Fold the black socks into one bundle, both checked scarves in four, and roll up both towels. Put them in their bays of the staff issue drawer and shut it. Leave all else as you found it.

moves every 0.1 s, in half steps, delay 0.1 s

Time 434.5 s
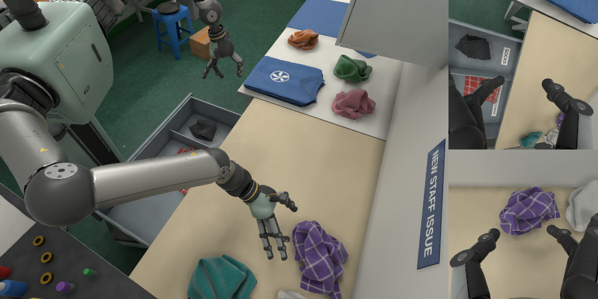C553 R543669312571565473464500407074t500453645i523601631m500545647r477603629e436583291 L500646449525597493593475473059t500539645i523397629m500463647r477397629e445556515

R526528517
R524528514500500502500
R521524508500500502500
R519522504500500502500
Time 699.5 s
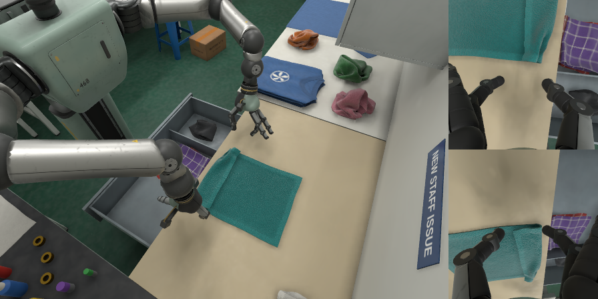C553 R469678324496599511412491547059t500461645i523602629m500538647r477601631e404575302 L512676402488590458410509544059t500539645i523400632m500462646r477397629e489604499

Lt500529501i500516510m500472501r500521514
Lt500528500i500522513m500472499r500520513
Lt500524497i500518509m500482498r500518509
Lt500513498m500489498r500511505
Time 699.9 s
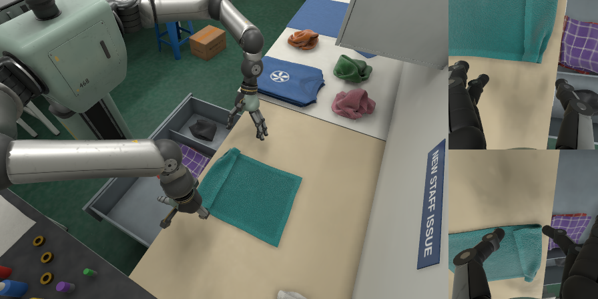C553 R469678324496599512412491547059t500461645i523602629m500538647r477601631e404575302 L512676402488590458410509544115t500566647i523418643m500433648r477417643e489604499

Lt500506498
Li500502501
Rt500499500
Rt500494502i500496503m500506501r500498501
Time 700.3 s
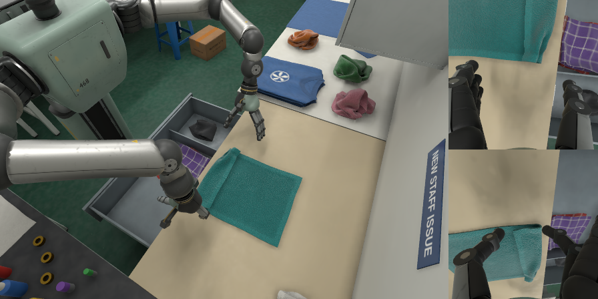C553 R469678324496599512412491547059t500461645i523602629m500538647r477601631e404575302 L512676402488590458410509544126t500574646i523425646m500426647r477426647e489604499

Rt500484504i500487510m500517503r500489508
Rt500471502i500478514m500524502r500480513
Rt500472500i500477514m500530499r500483510
Rt500477497i500483509r500490505
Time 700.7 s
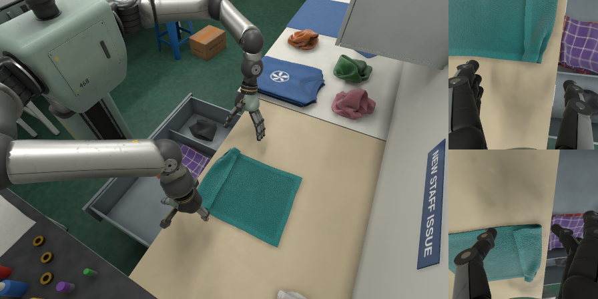C553 R469678324496599512412491547097t500442648i523587640m500557649r477584643e404575302 L512676402488590458410509544126t500575645i523426647m500426647r477426647e489604499

Rt500488497m500512497r500498500
Rt500493498
Rr500504497
Rt500500499i500497500m500499500r500499498 L497498499502502499500t500499500i500502500m500502500r500502500
